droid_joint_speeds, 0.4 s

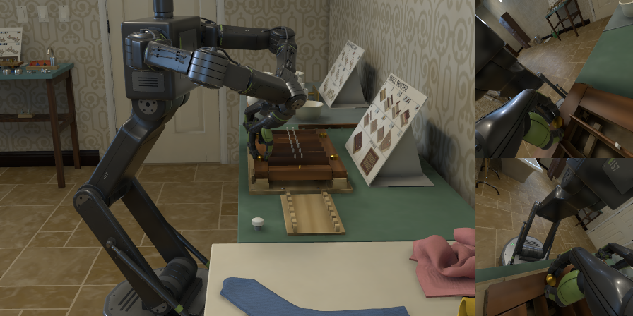R joints 88 39 -109 92 -55 79 71, 377 -156 66, -1 1 -100, -89 46 1, 21, tips 15 28 124, 24 64 125, 6 64 125, -10 40 66, -21 40 59. L joints 86 21 -108 100 117 -90 -120, 309 89 67, -2 0 -100, 97 -26 -2, 23, tips 15 -25 125, 24 -63 126, 7 -64 125, -10 -40 65, -21 -39 59. Torso joints 434. Base. Camera 766 -1799 588, -26 92 -30, 96 27 -2

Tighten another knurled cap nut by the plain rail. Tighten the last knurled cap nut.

[0.00, 0.00, 0.00, 0.00, 0.00, 0.00, 0.00, 0.96, 0.002, 0.023, -0.008, -0.002, -0.011, -0.003, -0.001, -0.009, -0.004, 0.000, 0.000, -0.004, 0.000, 0.000, -0.003, 0.00, 0.00, 0.00, 0.00, 0.00, 0.00, 0.00, 0.98, 0.003, -0.058, -0.018, -0.004, 0.025, -0.009, -0.003, 0.026, -0.011, 0.000, -0.001, -0.006, 0.001, 0.000, -0.008, 0.000, 0.000, 0.000, 0.000]
